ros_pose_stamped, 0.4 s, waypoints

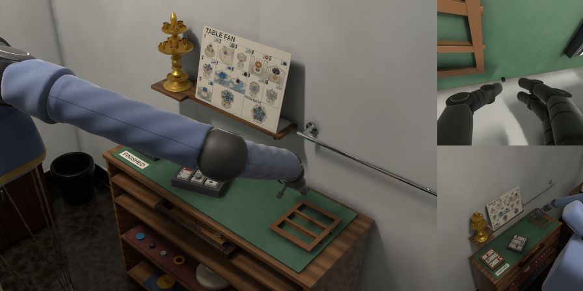R 840 -599 115, 60 38 -70, -15 92 36, 30, tips 0 -27 176, 15 25 178, -15 25 178. Base. Camera -388 -1335 1238, 62 55 -56, 66 -75 -1
pose: {position: {x: 0.8403, y: -0.5989, z: 0.1151}, orientation: {x: -0.008, y: 0.923, z: 0.201, w: 0.328}}
gripper: {position: 0.0299}
thumb: {thumb_x: 0.0000, thumb_y: -0.0270, thumb_z: 0.1764}
index: {index_x: 0.0152, index_y: 0.0253, index_z: 0.1777}
middle: {middle_x: -0.0152, middle_y: 0.0255, middle_z: 0.1781}
base: {forward: 0.0000, left: 0.0000, turn_left: 0.000}

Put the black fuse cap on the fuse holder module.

pose: {position: {x: 0.9035, y: -0.6015, z: 0.0742}, orientation: {x: -0.004, y: 0.891, z: 0.225, w: 0.394}}
thumb: {thumb_x: 0.0000, thumb_y: -0.0273, thumb_z: 0.1764}
index: {index_x: 0.0152, index_y: 0.0253, index_z: 0.1776}
middle: {middle_x: -0.0152, middle_y: 0.0255, middle_z: 0.1778}
base: {forward: -0.0001, left: -0.0001, turn_left: -0.001}
